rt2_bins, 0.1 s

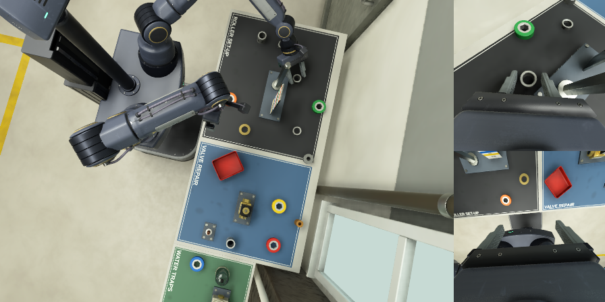R 368 -81 316, 0 0 -100, 0 -100 0, 110. L 642 196 33, 48 -52 -71, -73 -68 0, 51. Base. Camera 451 -286 1252, -2 9 -100, 97 23 0

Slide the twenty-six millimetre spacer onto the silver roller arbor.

0 128 128 128 128 128 128 0 128 128 128 128 128 128 188 128 128 128
